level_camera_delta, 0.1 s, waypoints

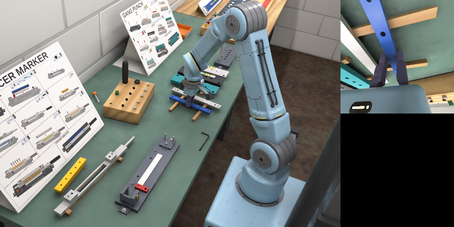R 147 826 1120, 0 100 0, -50 0 -87, 19. Base. Camera 1717, 5 62 78, 100 -9 0

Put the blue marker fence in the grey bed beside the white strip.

R500498500500499500481 B500500500
